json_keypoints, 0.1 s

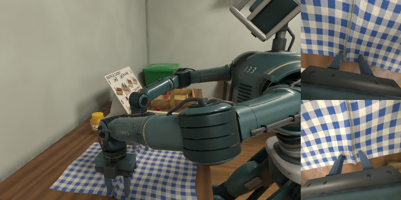R 507 36 814, 0 2 -100, 100 -1 0, 47. L 505 290 814, 0 0 -100, -100 1 0, 46. Base. Camera 287 734 1248, 23 -93 -30, -97 -23 -3
{"right": {"points": [507.3, 33.9, 933.7, 473.9, 36.7, 813.7, 540.4, 36.0, 813.7]}, "left": {"points": [504.6, 290.2, 933.6, 472.1, 290.7, 813.5, 537.9, 290.2, 813.7]}, "base": [0.0, 0.0, 0.000]}

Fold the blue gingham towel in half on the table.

{"right": {"points": [506.6, 34.8, 931.7, 478.3, 37.5, 811.7, 534.8, 36.9, 811.7]}, "left": {"points": [503.3, 289.4, 930.6, 476.8, 289.7, 810.2, 532.7, 289.3, 810.9]}}
